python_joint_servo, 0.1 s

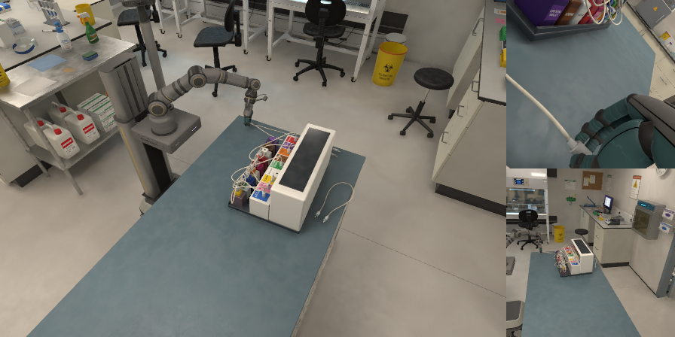R joints -39 52 9 64 145 -91 -44, 463 257 895, 0 0 -100, 12 -99 0, 8, tips 13 28 104, 20 49 105, 6 49 105. Torso joints 525. Base. Camera 1172 -936 1977, -34 60 -72, 87 49 -1
arm.servo_j([-0.673, 0.899, 0.152, 1.111, 2.534, -1.589, -0.767])
arm.gripper.move(0.008)
arm.move_thumb(0.013, 0.028, 0.104)
arm.move_index(0.020, 0.049, 0.105)
arm.move_middle(0.006, 0.049, 0.105)
torso.move(0.525)
base.move(0.000, 0.000, 0.000)

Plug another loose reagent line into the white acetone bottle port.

arm.servo_j([-0.652, 0.782, 0.144, 1.165, 2.507, -1.613, -0.771])
arm.gripper.move(0.000)
arm.move_thumb(0.014, 0.043, 0.099)
arm.move_index(0.018, 0.041, 0.103)
arm.move_middle(0.005, 0.041, 0.101)
